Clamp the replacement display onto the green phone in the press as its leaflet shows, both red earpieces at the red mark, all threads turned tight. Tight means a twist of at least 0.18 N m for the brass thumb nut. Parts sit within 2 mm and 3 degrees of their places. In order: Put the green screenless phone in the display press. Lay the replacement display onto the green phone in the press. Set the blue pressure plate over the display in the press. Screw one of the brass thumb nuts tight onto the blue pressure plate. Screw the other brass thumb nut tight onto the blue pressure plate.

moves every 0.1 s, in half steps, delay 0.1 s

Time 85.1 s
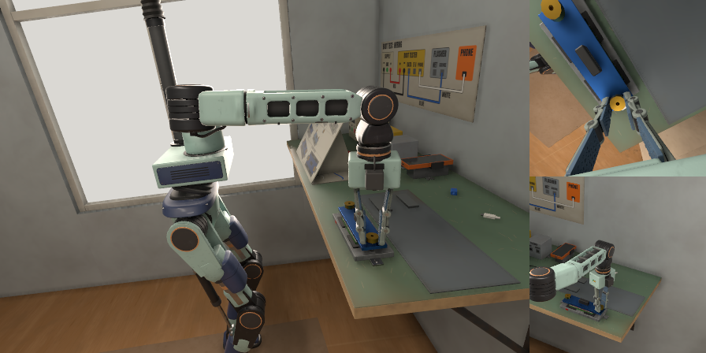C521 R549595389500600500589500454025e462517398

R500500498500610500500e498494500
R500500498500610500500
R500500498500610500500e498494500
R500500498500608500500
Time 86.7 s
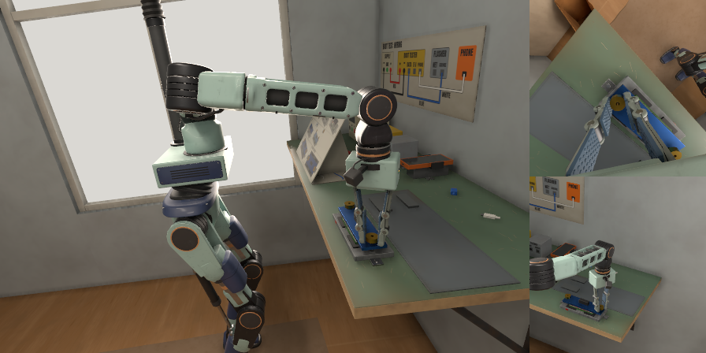C521 R549595389500600500423500563025e464508400

R499500496500580500500
R499500496500536500500
hold
hold
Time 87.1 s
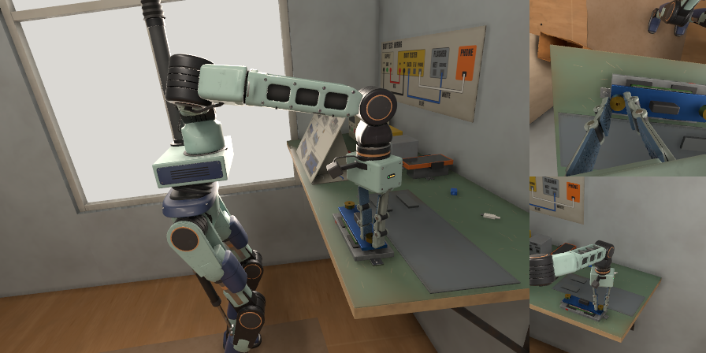C521 R549595389500600500460500591025e464506400

R500500500500500500500
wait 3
R500500500500500500510
hold
hold
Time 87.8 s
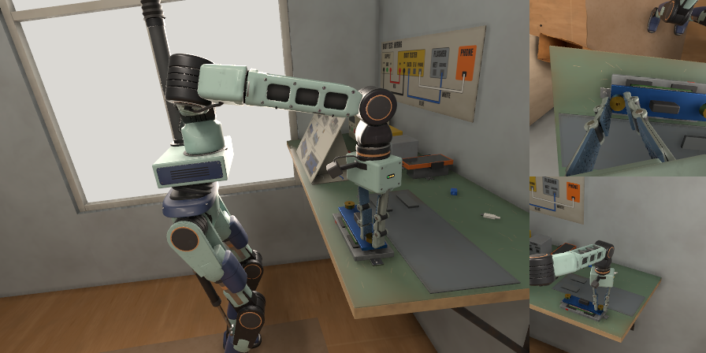C521 R549595389500600500460500592030e464506400

R500500500
R500500500500494500500
R500500498500458500500
R500500498500416500500
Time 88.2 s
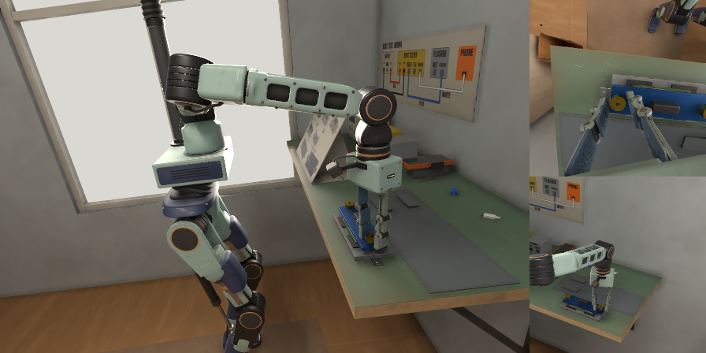C521 R549595389500600500454500589035e464506400

R500500498500396500500e495518495
R500500500500390500500
R498502500498390500500e495518495
R500500500498390500500
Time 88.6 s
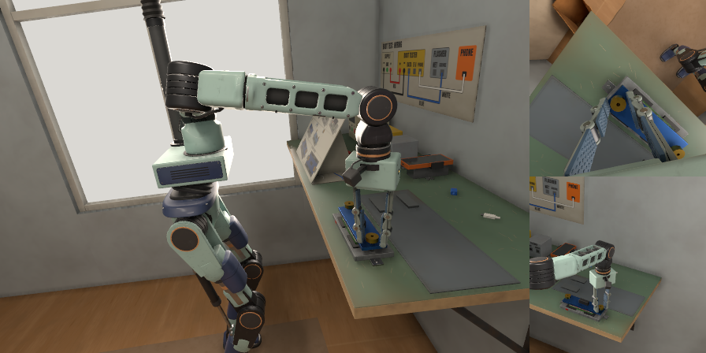C521 R549595389500600500405500530035e463510399

R500500500500392500500
R502500500500392500500e502514498
R500500500500392500500
R500500500500390500500e495516497
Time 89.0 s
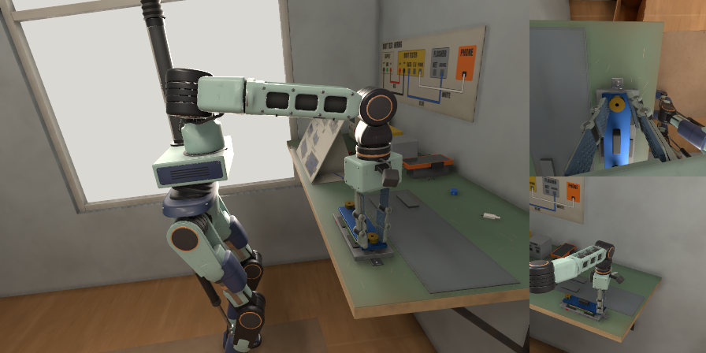C521 R549595389500600500414500449035e463512399

R500500500500390500500
R500500500500392500500
R500500500500390500500e500512498
R500500500500392500500
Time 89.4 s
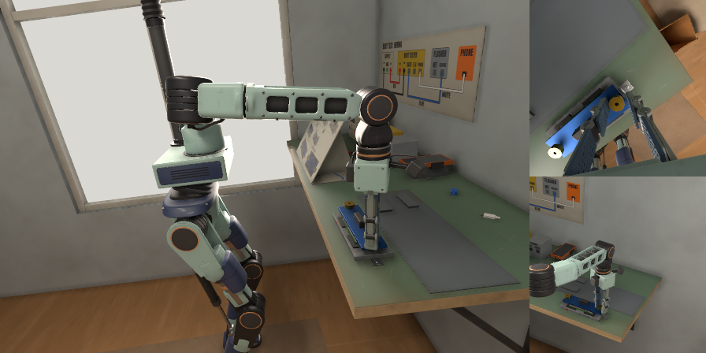C521 R549595389500600500480500402035e462515398

R500502500500390500500
R500500500500390500500e498512498
R500500500500390500500
R500500500500390500500
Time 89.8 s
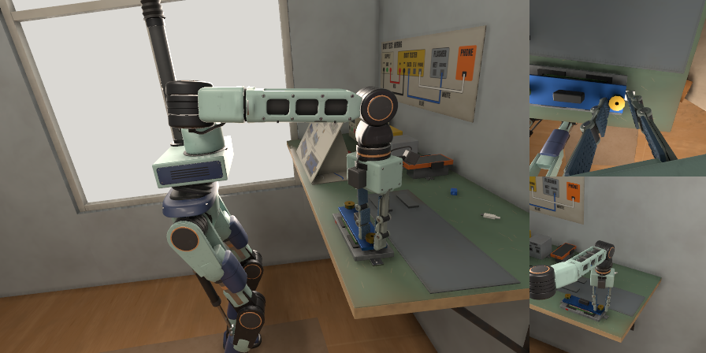C521 R549595389500600500560500420035e462517398

R500500500500392500500e496510499
R500500500500390500500
R500500500500390500500
R500500500500392500500e502506500
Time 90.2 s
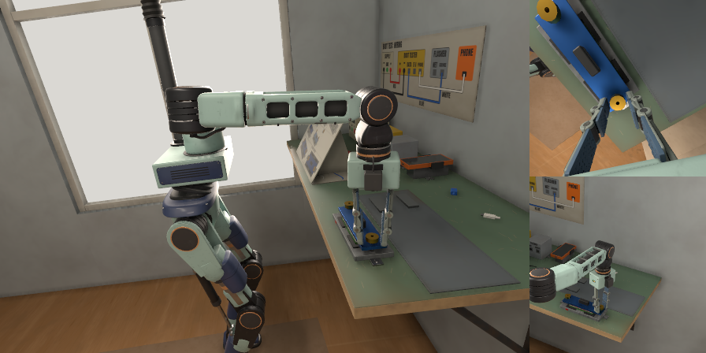C521 R549595389500600500600500491035e462518398

R500500500500392500500
R500500498500392500500
R500500500500390500500e502506500
R500500500500394500500
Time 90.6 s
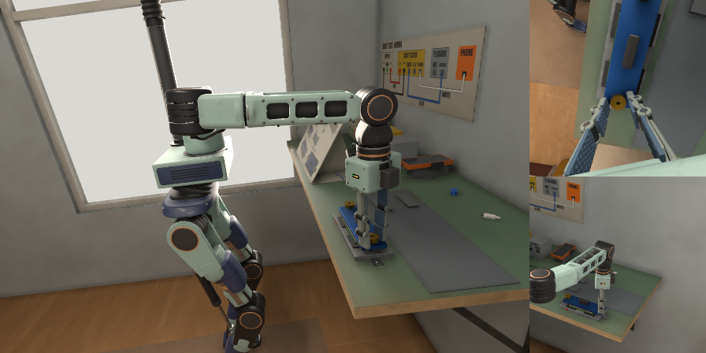C521 R549595389500600500574500567035e462520398

R500500500500434500500
R500500500500476500500
hold
hold
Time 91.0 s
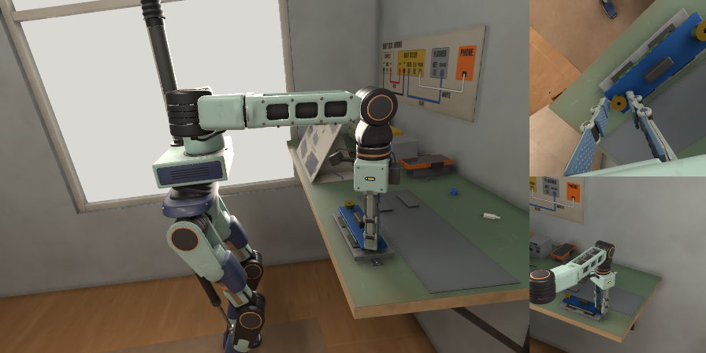C521 R549595389500600500541500591035e462520398

R500500500500502500486
hold
hold
hold
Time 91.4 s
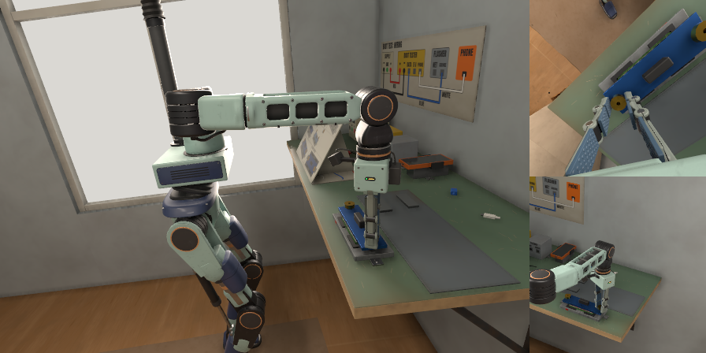C521 R549595389500600500541500591026e462520398

R498500498500504500500
R498500498498542500495e502502500
R497500497500586500500
R499500496500606500500e500498500
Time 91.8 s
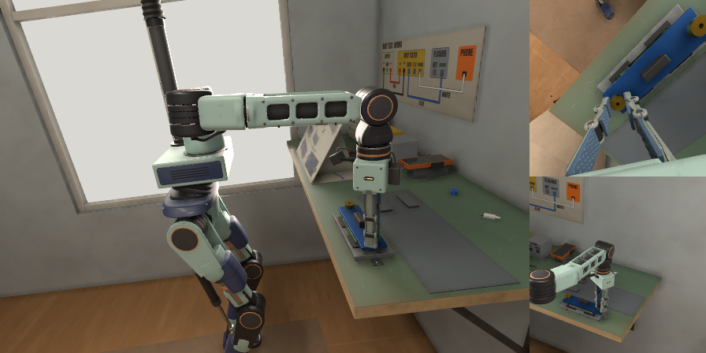C521 R549595389500600500560500580025e462520398

R500500498500610500500
R500500498500610500500
R500500498500610500500e500498500
R500500498500610500500
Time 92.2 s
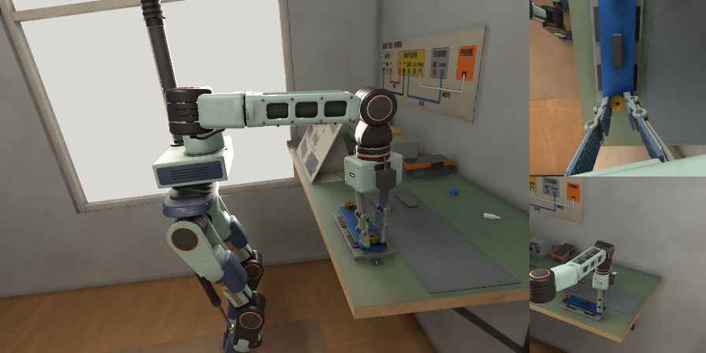C521 R549595389500600500600500509025e462519398

R500500498500610500500
R500500498500610500500e504490501
R500500498500608500500
R500500498500608500500e504492501
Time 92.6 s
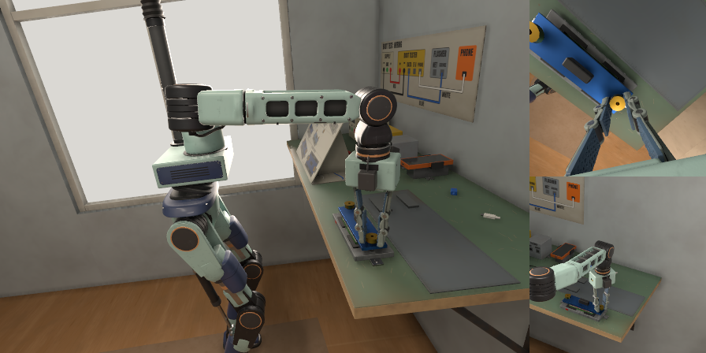C521 R549595389500600500574500432025e462517398

R500500498500612500500
R500500498500610500500e504494501
R500500498500608500500
R501500496500610500500
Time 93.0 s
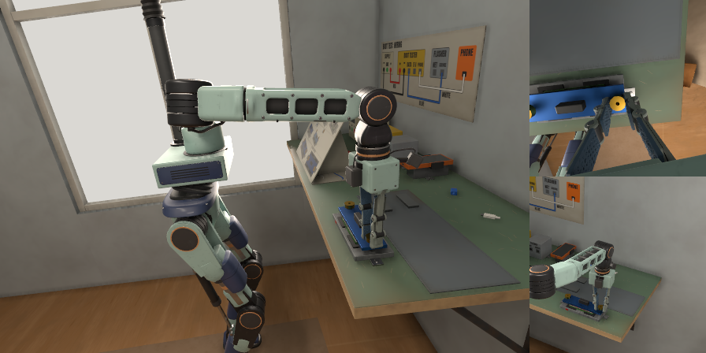C521 R549595389500600500499500400025e462515398

R501500496500610500500e502494502
R501500496500610500500
R499500496500610500500
R499500496500608500500e500488502
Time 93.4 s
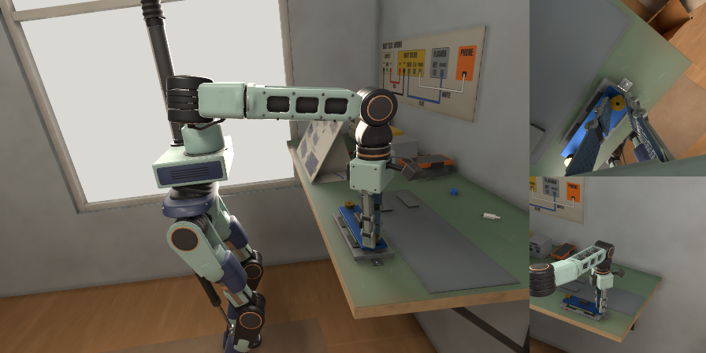C521 R549595389500600500425500434025e463513399

R499500496498610500500
R499500496498610500500e500490502
R499500496498610500500
R499500496500608500500
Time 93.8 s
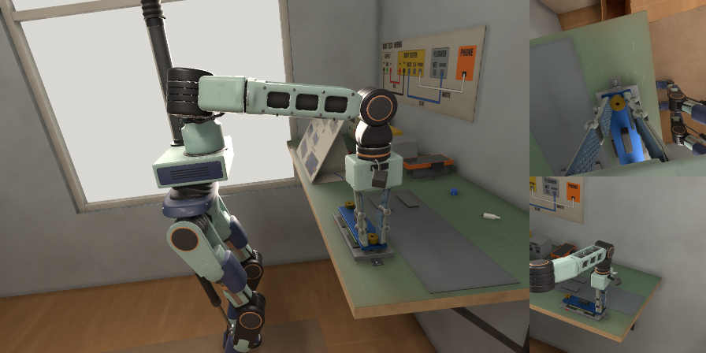C521 R549595389500600500401500512025e463510399

R499500496500610500500e503486503
R499500496500612500500
R499500496500606500500
R497500497500566502500e505490503
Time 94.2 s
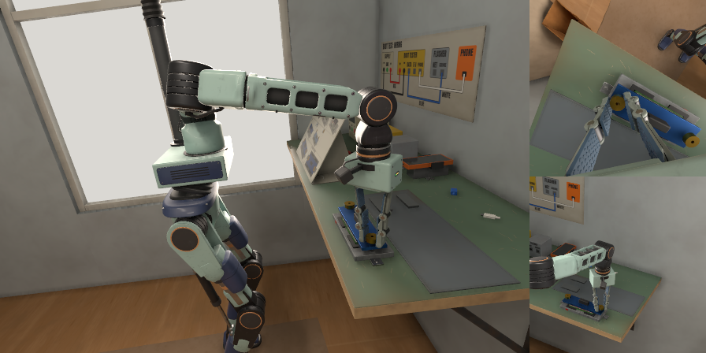C521 R549595389500600500442500582025e464506400

R497500497500524502500
hold
hold
R500500500500500500500
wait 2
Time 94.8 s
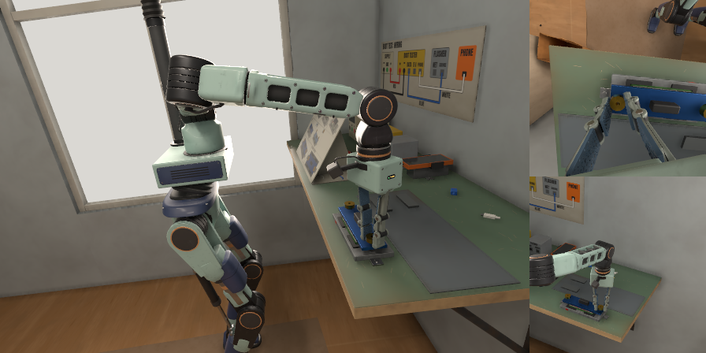C521 R549595389500600500460500592025e464506400

hold
R500500500500500500510
hold
hold
R500500500
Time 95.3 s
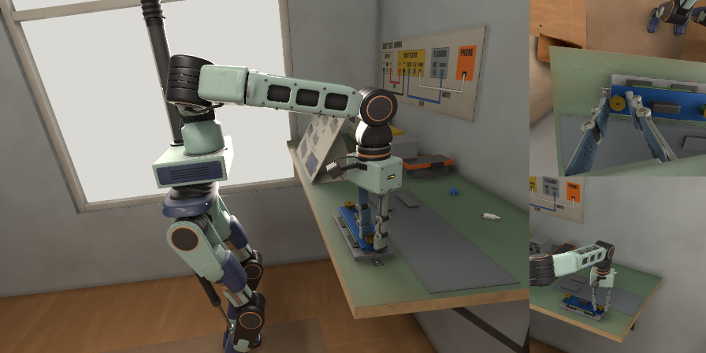C521 R549595389500600500460500592035e464506400

R500500500500486500500
R498500498500444500500
R497500497500408500500e495516495
R500500498500394500500
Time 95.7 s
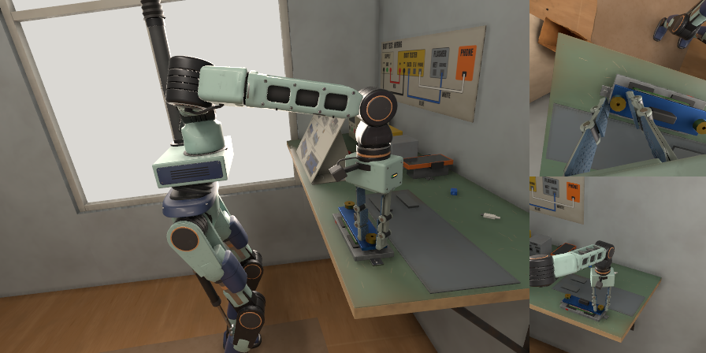C521 R549595389500600500428500570035e464508400

R500502500500390500500
R500500500498390500500e497516497
R500500500500390500500
R500502500500390500500
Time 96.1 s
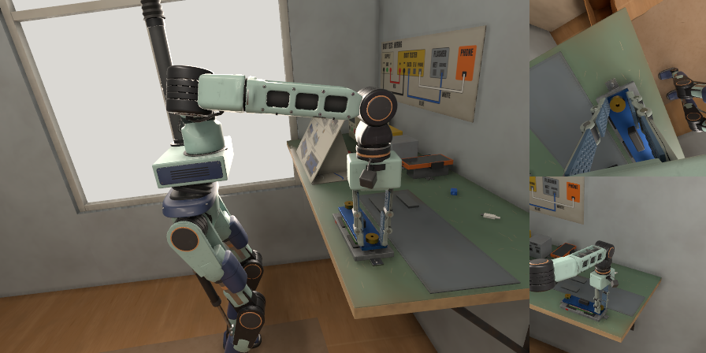C521 R549595389500600500400500493035e463511399

R502500502500390500500e495514497
R500500502500390500500
R500502500500392500500
R500500500500392500500e498510498
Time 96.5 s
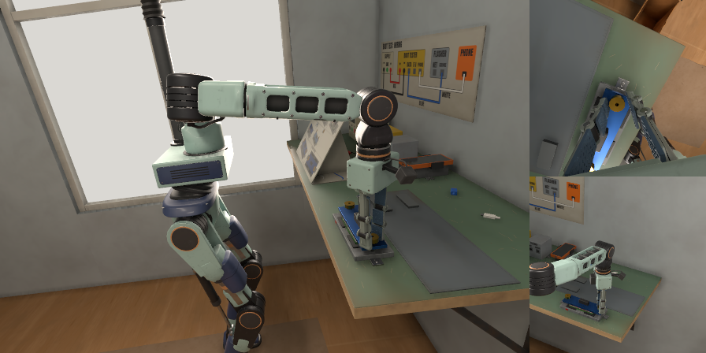C521 R549595389500600500438500421035e463513399

R500500500500390500500
R500500498500390500500e500512498
R500500500500390500500
R500500500500390500500
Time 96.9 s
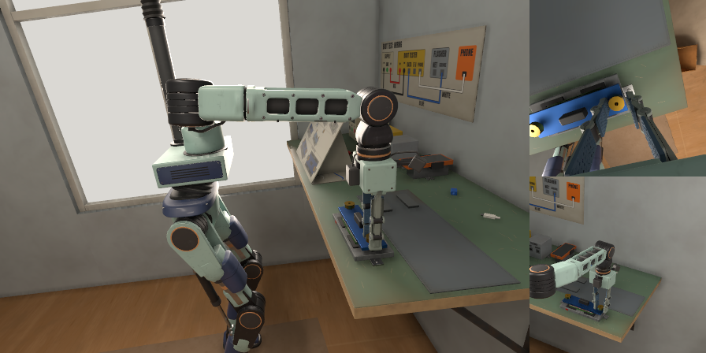C521 R549595389500600500517500401035e462516398

R500500500500390500500e498512498
R500500500500392500500
R500502500500392500500
R500500500500390500500e498512498
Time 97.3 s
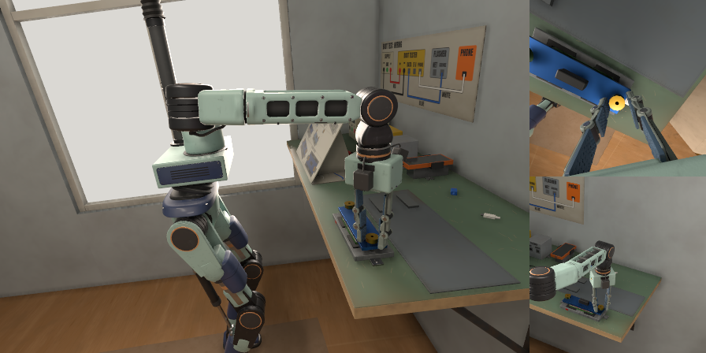C521 R549595389500600500585500447035e462517398

R500500500500390500500
R500500500500390500500
R500500500500392500500e502506500
R500500500500392500500
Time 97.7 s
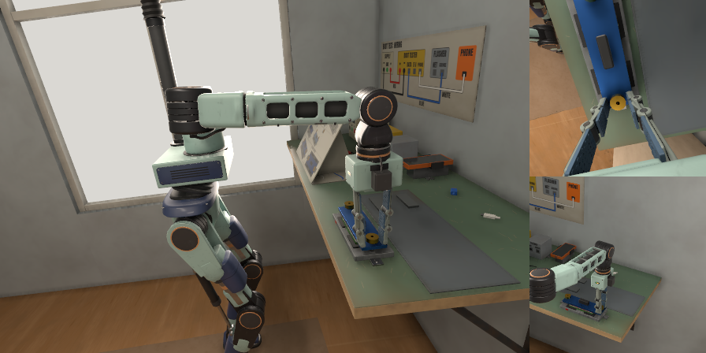C521 R549595389500600500596500527035e462519398

R500500498500390500500
R500500500500390500500e502506500
R500500500500404500500
R500500500500446500500
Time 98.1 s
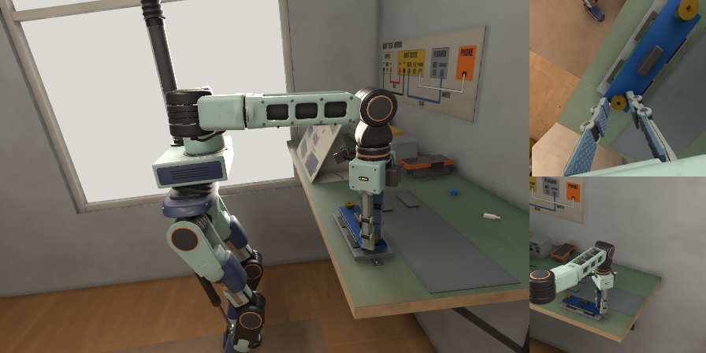C521 R549595389500600500548500588035e462520398

hold
R500500500500498500500
hold
hold
R500500500500500500486
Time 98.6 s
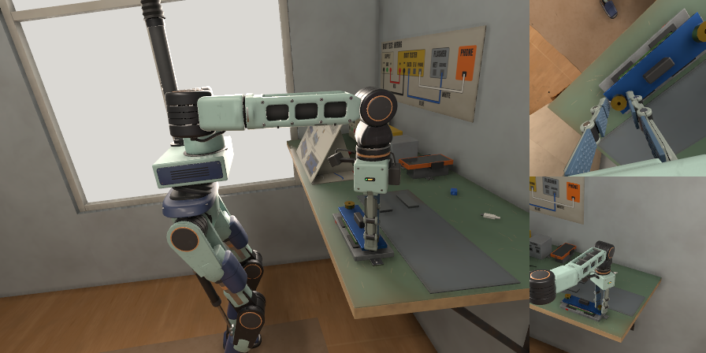C521 R549595389500600500541500591035e462520398

hold
hold
hold
R499500496498516500500
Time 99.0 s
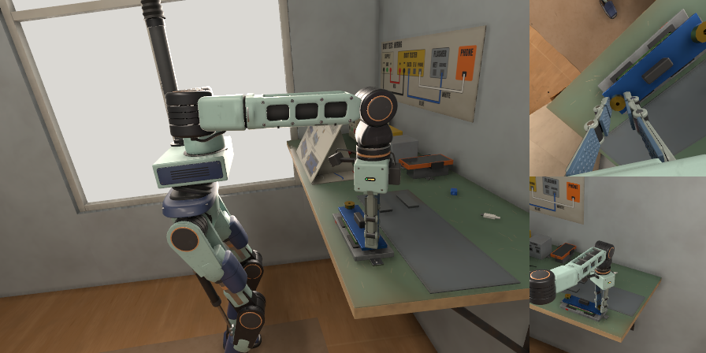C521 R549595389500600500540500591025e462520398

R499500496498556500495e502504500
R499500496500594500500
R498500498500608500500
R498500498500610500500
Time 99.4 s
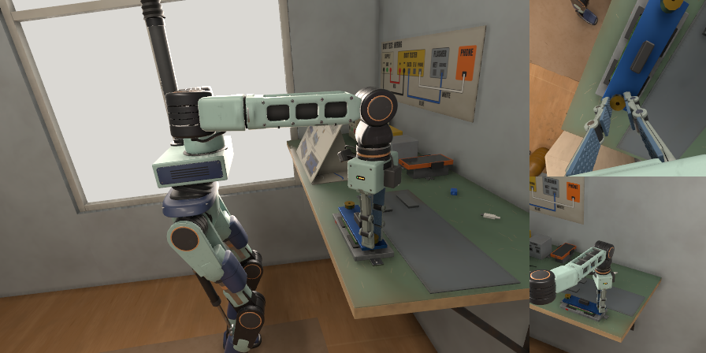C521 R549595389500600500585500553025e462520398

R498500498500612500500e500496500
R500500498500610500500
R500500498500610500500
R500500498500610500500e498498500
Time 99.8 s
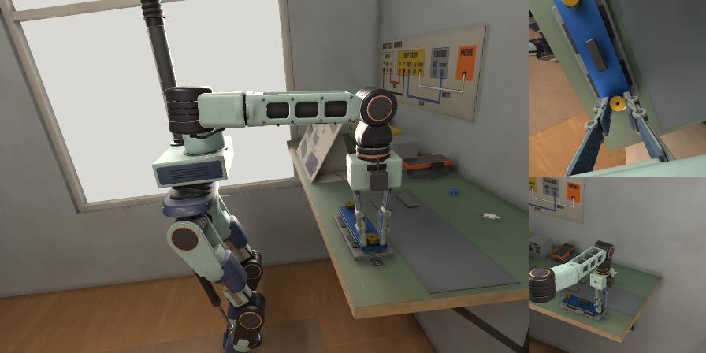C521 R549595389500600500596500472025e462518398

R500500498500610500500
R500500498500610500500
R500502498500608500500
R500502498500610500500e498496500
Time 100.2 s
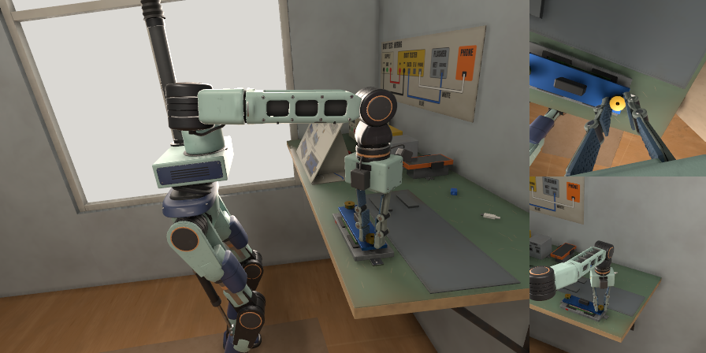C521 R549596389500600500544500410025e462516398

R500502498500610500500
R500502498500610500500
R501502496500610500500e500492502
R501502496500608500500
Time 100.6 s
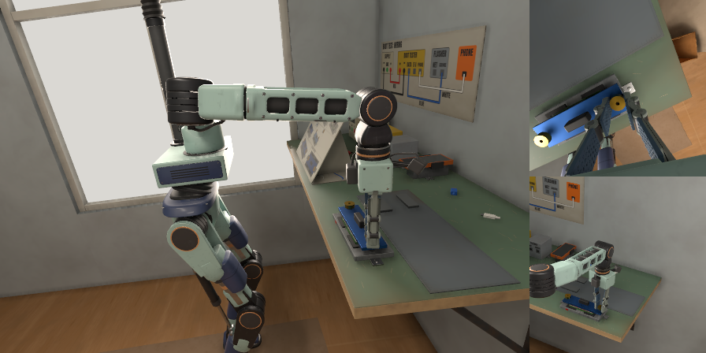C521 R549596389500600500461500408025e462515398

R501502496500608500500
R499502496500610500500e502490502
R499502496500612500500
R499502496500610500500e502490502
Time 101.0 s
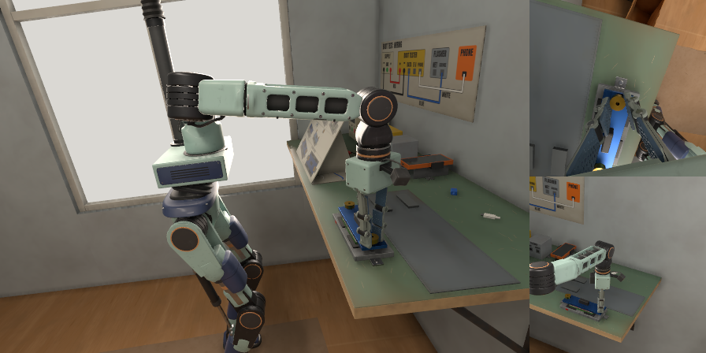C521 R549596389500600500406500467025e463512399

R499502496498608500500
R499502496498610500500e500490502
R499502496500610500500
R499502496500610500500
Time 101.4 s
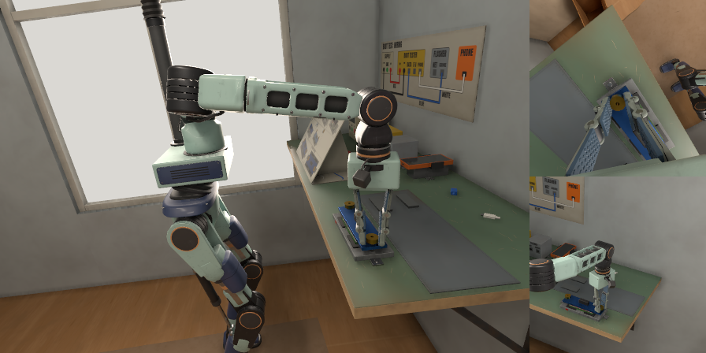C521 R549596389500600500412500547025e463510399

R499502496500610500500e505482505
R499502496500596502500
R497502497500554502500
R497502497500518500500
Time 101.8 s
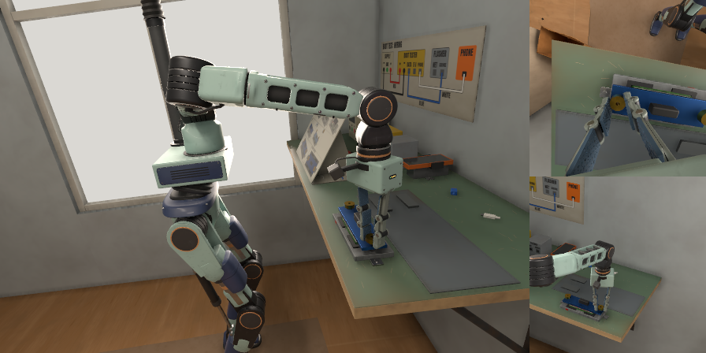C521 R549596389500600500459500591025e464506400

hold
hold
R500500500
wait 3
R500500500500500500510
hold
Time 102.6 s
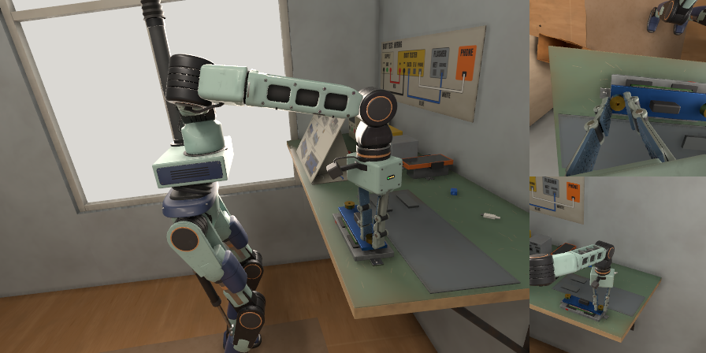C521 R549596389500600500460500592025e464506400

hold
hold
R500502500500492500500
R500502498498452500500
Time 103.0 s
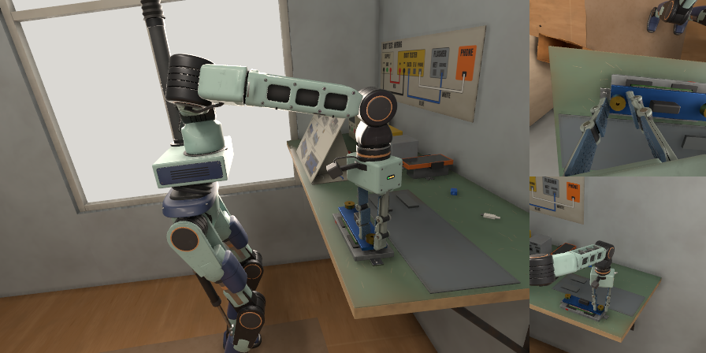C521 R549595389500600500460500592035e464506400

R497502497498410500500
R498502498500392500500e497518495
R500504498500390500500
R500502498500390500500e497522495
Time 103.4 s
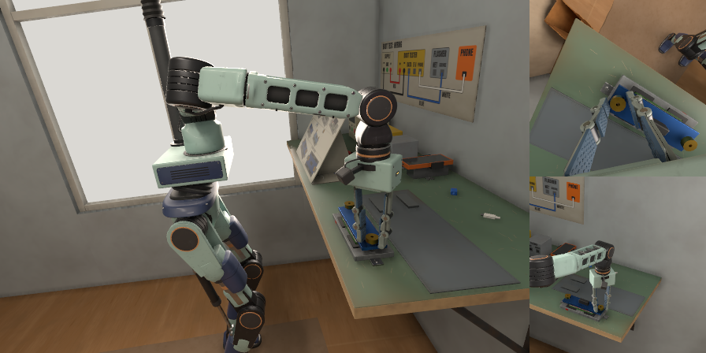C521 R549595389500600500412500548035e463509400

R500502498500390500500
R500502500500390500500
R502502500498390500500e495516497
R502502502500390500500
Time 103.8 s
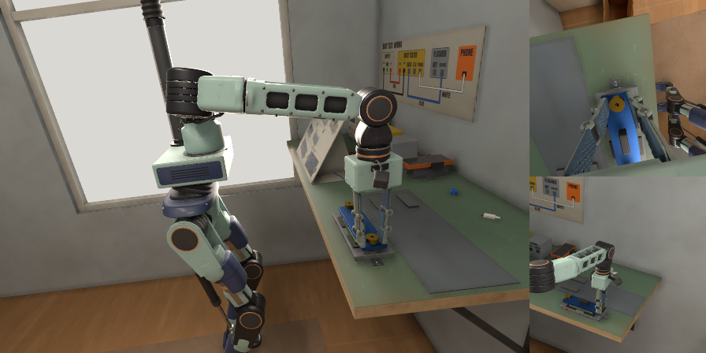C521 R549595389500600500406500467035e463512399

R500502502500390500500
R498502502500390500500
R500502500500392500500e500512498
R500502498500392500500
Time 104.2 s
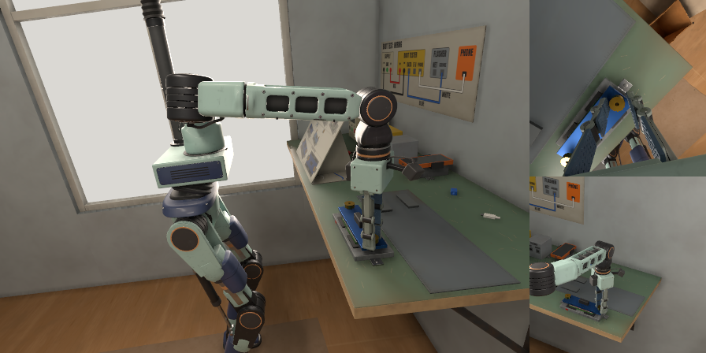C521 R549595389500600500462500407035e462514399

R500502498500390500500e500512498
R498502500500390500500
R500502500500390500500e500514498
R500502498498392500500
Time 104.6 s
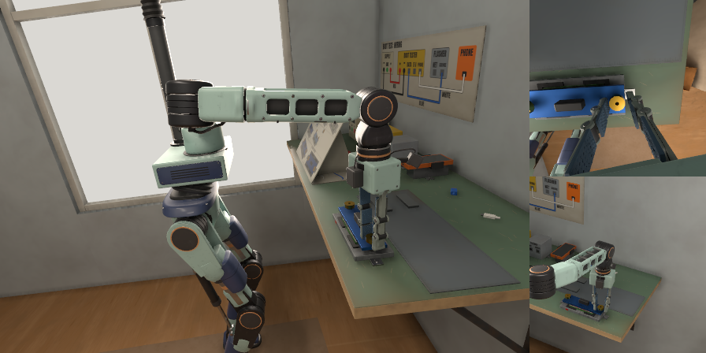C521 R549596389500600500543500410035e462517398

R500502498500390500500
R500502500500392500500e498512498
R500502500500392500500
R500502502500388500500
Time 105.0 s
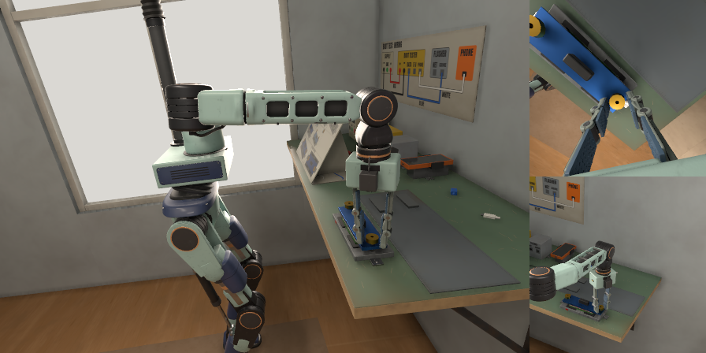C521 R549595389500600500596500471035e462518398

R502502498500390500500e502508500
R502502500500392500500
R502502500500390500500
R500502500500390500500e498512498
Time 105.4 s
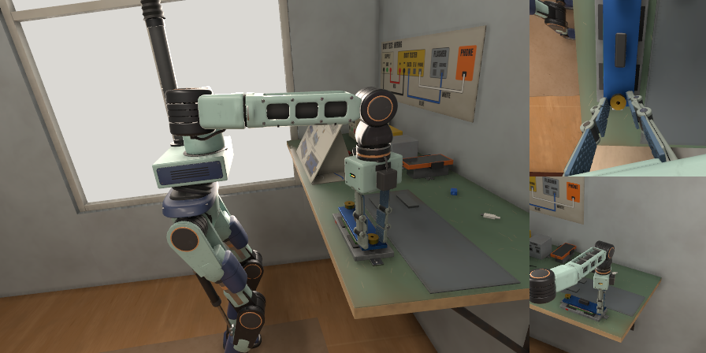C521 R549596389500600500585500552035e462519398

R500502500500396500500
R500502500500438500500
R500502500500480500500
hold
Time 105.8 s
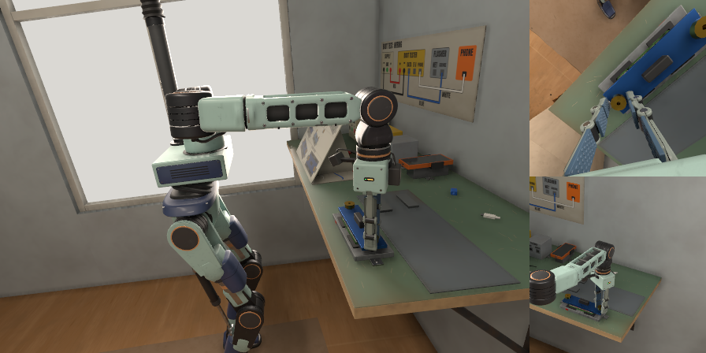C521 R549596389500600500541500591035e462521398

hold
R500502500500500500490
R500502500500500500490
R500502500500502500483
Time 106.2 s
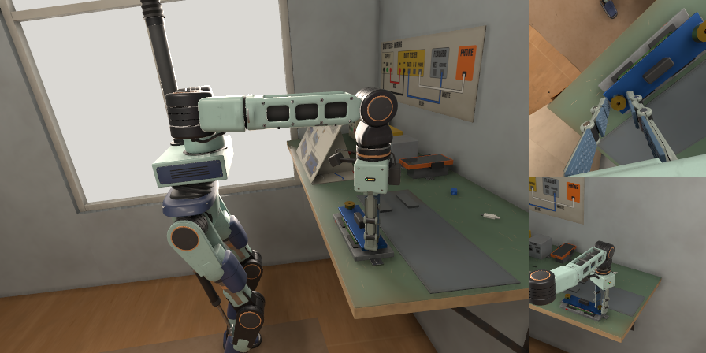C521 R549596389500600500540500591030e462521398

hold
hold
hold
R499502496500508500500
